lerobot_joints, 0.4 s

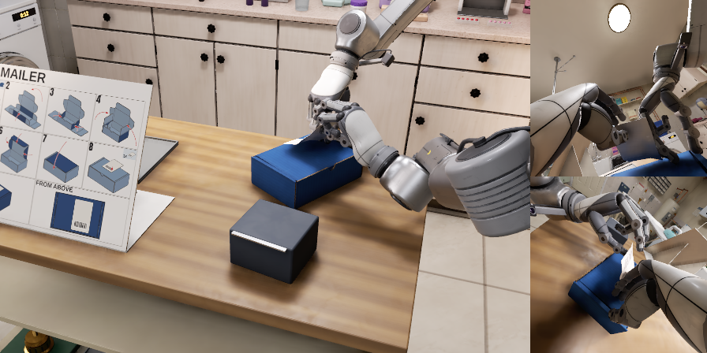R joints 75 51 -118 70 -7 27 84, 684 -220 882, 0 0 -100, 37 93 0, 23, tips 15 31 134, 26 71 135, 7 70 135, -11 44 72. L joints 53 16 -89 82 113 69 -49, 682 -127 950, 82 -50 -29, -32 2 -95, 17, tips 16 -34 134, 26 -67 136, 6 -68 135, -11 -43 71. Torso joints 821. Base. Camera 505 858 1410, 25 -82 -51, -95 -30 1
{"right_j1.pos": 75.2, "right_j2.pos": 50.7, "right_j3.pos": -118.4, "right_j4.pos": 69.7, "right_j5.pos": -6.9, "right_j6.pos": 27.0, "right_j7.pos": 83.5, "right_grip.pos": 23, "right_thumb_x.pos": 15.3, "right_thumb_y.pos": 30.8, "right_thumb_z.pos": 134.3, "right_index_x.pos": 25.7, "right_index_y.pos": 70.6, "right_index_z.pos": 135.3, "right_middle_x.pos": 6.9, "right_middle_y.pos": 70.1, "right_middle_z.pos": 134.9, "right_ring_x.pos": -10.7, "right_ring_y.pos": 43.6, "right_ring_z.pos": 71.7, "left_j1.pos": 53.3, "left_j2.pos": 15.9, "left_j3.pos": -89.1, "left_j4.pos": 81.8, "left_j5.pos": 113.3, "left_j6.pos": 69.5, "left_j7.pos": -49.0, "left_grip.pos": 17, "left_thumb_x.pos": 15.8, "left_thumb_y.pos": -33.9, "left_thumb_z.pos": 134.1, "left_index_x.pos": 25.5, "left_index_y.pos": -67.1, "left_index_z.pos": 135.5, "left_middle_x.pos": 6.3, "left_middle_y.pos": -67.8, "left_middle_z.pos": 135.1, "left_ring_x.pos": -10.8, "left_ring_y.pos": -43.3, "left_ring_z.pos": 71.1, "t1.pos": 820.7, "forward.pos": 0.0, "left.pos": 0.0, "turn_left.pos": 0.0}

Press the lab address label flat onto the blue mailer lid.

{"right_j1.pos": 75.0, "right_j2.pos": 50.4, "right_j3.pos": -118.5, "right_j4.pos": 69.2, "right_j5.pos": -6.8, "right_j6.pos": 27.2, "right_j7.pos": 83.5, "right_grip.pos": 23, "right_thumb_x.pos": 15.7, "right_thumb_y.pos": 30.7, "right_thumb_z.pos": 134.4, "right_index_x.pos": 25.5, "right_index_y.pos": 70.9, "right_index_z.pos": 136.1, "right_middle_x.pos": 7.6, "right_middle_y.pos": 72.0, "right_middle_z.pos": 135.9, "right_ring_x.pos": -10.8, "right_ring_y.pos": 43.5, "right_ring_z.pos": 71.8, "left_j1.pos": 53.5, "left_j2.pos": 16.0, "left_j3.pos": -89.0, "left_j4.pos": 82.0, "left_j5.pos": 113.5, "left_j6.pos": 69.3, "left_j7.pos": -49.1, "left_grip.pos": 17, "left_thumb_x.pos": 15.6, "left_thumb_y.pos": -33.6, "left_thumb_z.pos": 134.5, "left_index_x.pos": 25.5, "left_index_y.pos": -67.1, "left_index_z.pos": 135.6, "left_middle_x.pos": 6.3, "left_middle_y.pos": -67.1, "left_middle_z.pos": 135.2, "left_ring_x.pos": -10.8, "left_ring_y.pos": -43.3, "left_ring_z.pos": 71.2, "t1.pos": 820.4, "forward.pos": 0.0, "left.pos": 0.0, "turn_left.pos": 0.0}
